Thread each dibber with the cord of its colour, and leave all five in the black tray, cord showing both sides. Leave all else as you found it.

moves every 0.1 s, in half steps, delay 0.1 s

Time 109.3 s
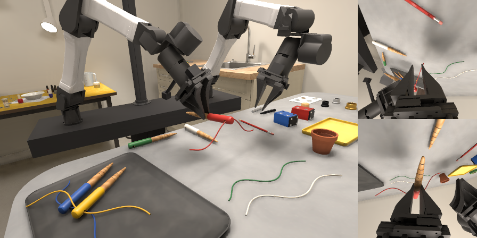C520 R512548380556576467577467554015 L556550399447583481576536445020

R426494455504542514500
R420500454504542514500
R418504455504542514500
R420506454504542514500
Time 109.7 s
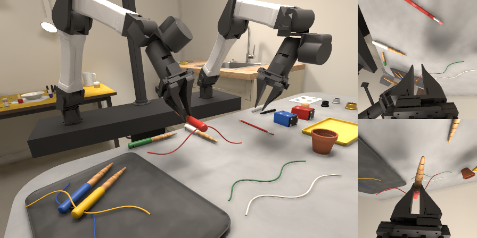C520 R498547372538581456591474531015 L556550399447583481576536445020

R420506454503542517500
R421506455503542517500
R421502455502542515500
R424502456504542514500
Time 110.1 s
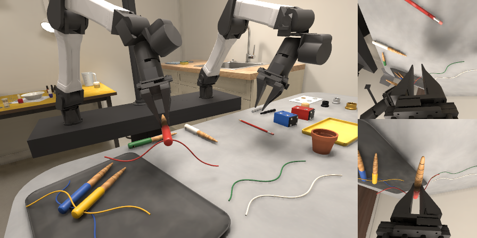C520 R484549364517586451598483505015 L556550399447583481576536445020

R423502454504542514500
R424504456504542514500
R427506457502538515500
R441504465503532512500
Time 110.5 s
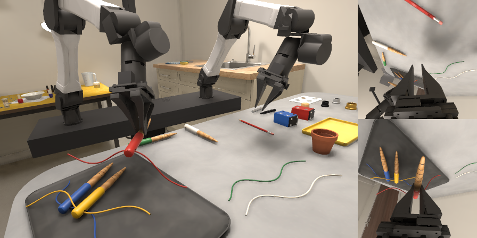C520 R470549356497587451598492479015 L556550399447583481576536445020

R457502474501522509500
R476500486500514504500
R489500493
hold
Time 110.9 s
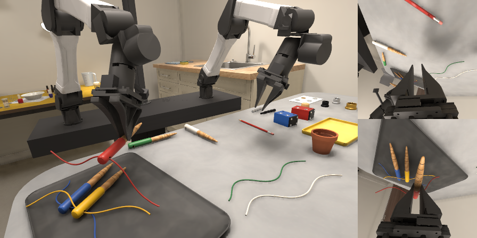C520 R463550352487587453594497467015 L556550399447583481576536445020

hold
hold
hold
hold
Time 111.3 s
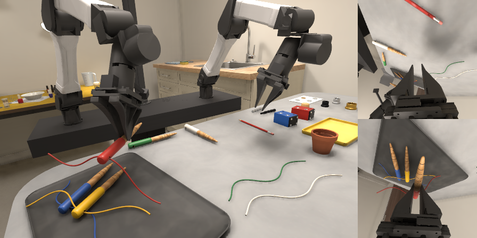C520 R463550352486587453594497467015 L556550399447583481576536445020

hold
hold
hold
hold
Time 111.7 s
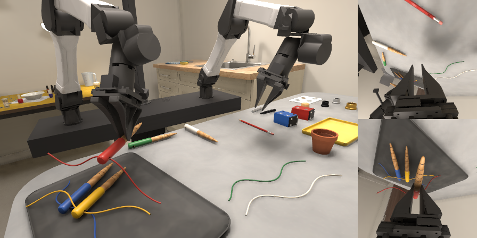C520 R463550352486587453594497467015 L556550399447583481576536445020

hold
R497516490 L485502502497502499503
R493532481 L463506503496506498512
R491556468 L430510503493510495500
R489572460498500501500 L403514503488514495509
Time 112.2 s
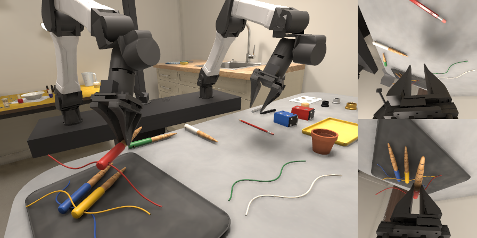C520 R462553350486587453594497466015 L552551399447583481574534443032

R487576454 L387518505487516494500
R488570451 L380520509487518494507
R488560456 L378520508487518494500
R488554463 L378522508487518494500
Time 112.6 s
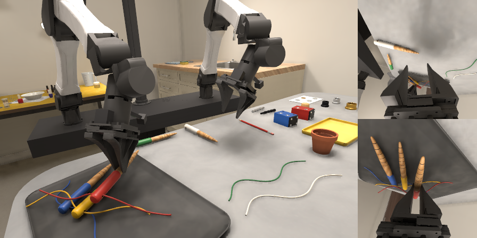C520 R460566341486587453594497466015 L531554400448583480568527432048

R492544474 L379522507487516494500
R496534486 L379524510487516494500
R497524495 L376524509487516494500
R499518498 L376522509487516494500
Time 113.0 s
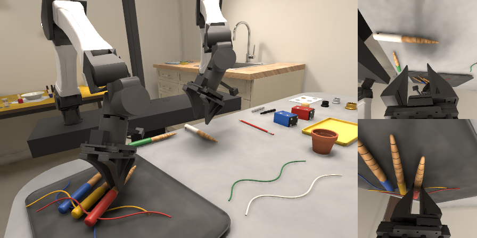C520 R458573337485587453594497466015 L508558401449583479561518423048

L374522510487518494500
L374524510486518492500
L376524509487516494500
L380524509487514494500
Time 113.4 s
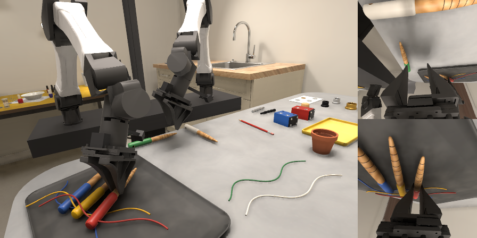C520 R458574337486587452594497466015 L484562403449583477552508415048

L403520507490512494500
L430512503493510495500
L463506500
hold
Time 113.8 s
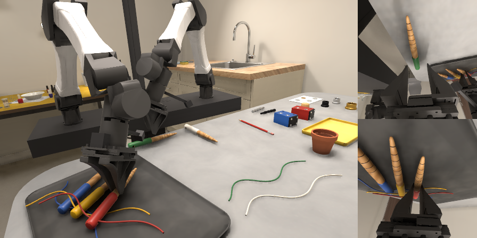C520 R458574337486587452594497466015 L468565404450583477545502411048

hold
hold
hold
hold
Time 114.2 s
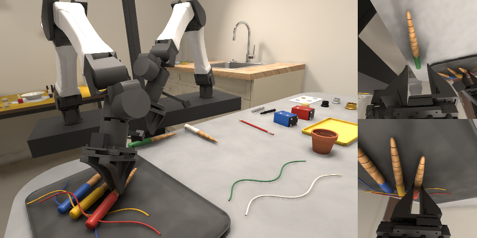C520 R458574337486587452594497466015 L467566405450583477545502410048

hold
R499506503500498500512
hold
hold
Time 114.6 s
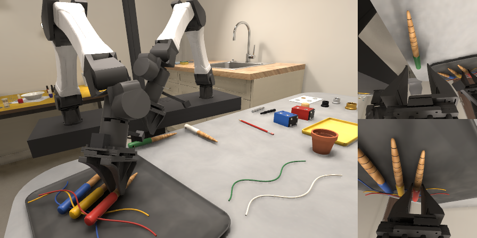C520 R458575337486587452594497466026 L467566405450583477545502410048

hold
hold
hold
hold
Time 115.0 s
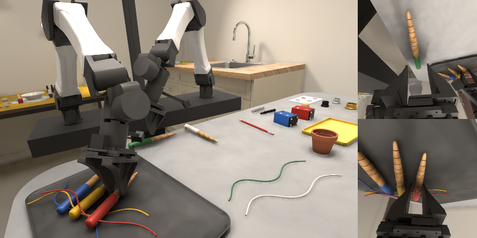C520 R458575337486587452594497466027 L467566405450583477545502410048

hold
hold
hold
hold
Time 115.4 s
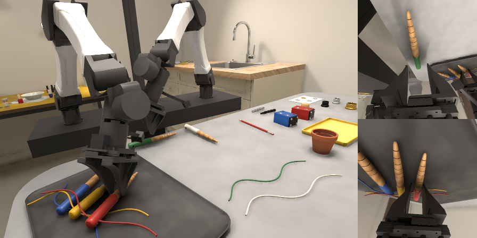C520 R458575337486587452594497466027 L467566405450583477545502410048

hold
hold
hold
hold
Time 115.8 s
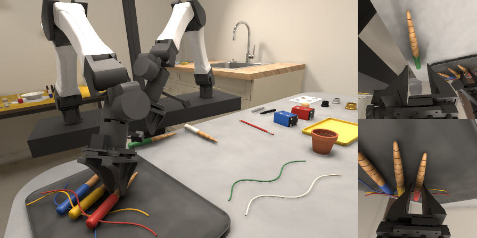C520 R458575337486587452594497466027 L467566405450583477545502410048

hold
hold
hold
hold
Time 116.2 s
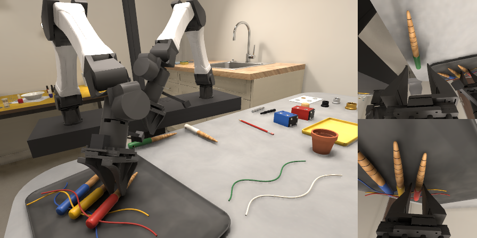C520 R458575337486587452594497466027 L467566405450583477545502410048

L494508494
L489516493500498500500
L484526488
L480532489501498502500
L482536489
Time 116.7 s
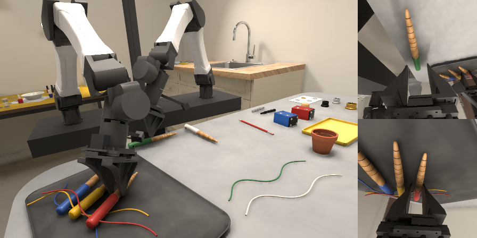C520 R458575337486587452594497466027 L465568404450584477545502411048

L490534494
L495528496
L498520497
L499512498
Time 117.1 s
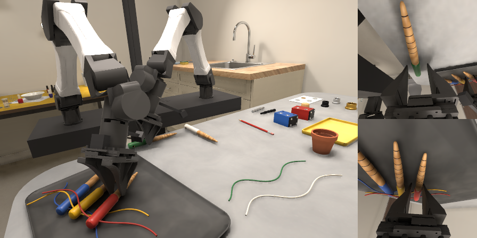C520 R458575337486587452594497466027 L463574403450583477545503411048

hold
hold
L500504500500498500460
L500504500500498500460
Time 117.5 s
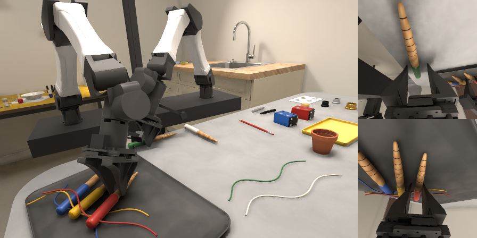C520 R458575337486587452594497466027 L463575402450583477545503411048

L501504497499500498460
L502504499499500498479
hold
hold
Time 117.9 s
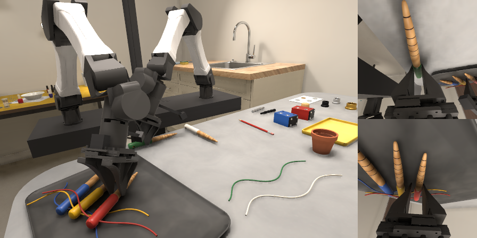C520 R458575337486587452594497466027 L462575403449583477545503411019

hold
hold
hold
hold
R500490500 L502494499
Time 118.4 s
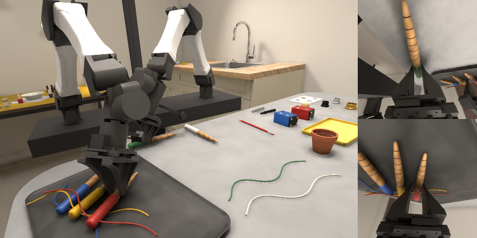C520 R458575337486587452594497466027 L462575403449583477545503411019

R501480502 L502480499
R500462504502496499500 L503462498500498500500
R501452509500492500507 L504450495500494500500
R501454522500482500500 L512456493502484496500
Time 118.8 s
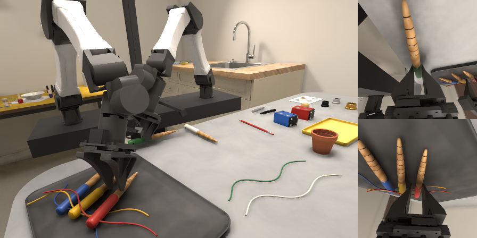C520 R458571337486587452594497467027 L463571402450583477546503411019

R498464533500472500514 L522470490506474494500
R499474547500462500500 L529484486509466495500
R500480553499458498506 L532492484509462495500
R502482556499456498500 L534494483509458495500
